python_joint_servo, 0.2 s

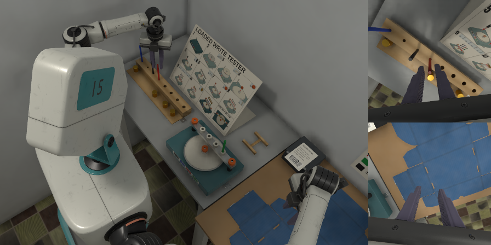R joints 123 53 -119 87 -71 89 -126, 497 -349 1040, 1 1 -100, -43 -90 -1, 40. L joints 100 66 -99 76 -86 91 -121, 494 482 960, 0 0 -100, 76 -65 0, 24. Torso joints 369. Base. Camera 41 -422 1997, 31 46 -83, 85 -53 2
right.servo_j([2.144, 0.926, -2.072, 1.514, -1.233, 1.558, -2.191])
right.gripper.move(0.040)
left.servo_j([1.738, 1.143, -1.730, 1.323, -1.500, 1.580, -2.106])
left.gripper.move(0.024)
torso.move(0.369)
base.move(0.000, 0.000, 0.000)

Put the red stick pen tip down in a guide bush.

left.servo_j([1.708, 1.147, -1.735, 1.329, -1.505, 1.543, -2.104])
